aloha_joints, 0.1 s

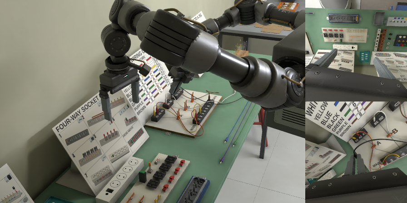R joints 95 12 -111 82 -53 -11 -4, 655 -61 188, 39 18 -90, -23 -93 -28, 8. L joints 150 51 -142 103 -83 32 127, 450 470 429, 0 0 -100, 0 100 0, 110. Torso joints 798. Base. Camera -252 1170 998, 56 -67 -49, -78 -62 -5
[2.622, 0.894, -2.481, 1.796, -1.453, 0.564, 2.218, 1.00, 1.650, 0.208, -1.938, 1.430, -0.926, -0.193, -0.065, 0.07, 0.798, 0.000, 0.000, 0.000]

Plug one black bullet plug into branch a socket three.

[2.621, 0.894, -2.481, 1.796, -1.453, 0.564, 2.218, 1.00, 1.645, 0.197, -1.999, 1.393, -0.844, -0.274, -0.231, 0.00, 0.798, 0.000, 0.000, 0.000]
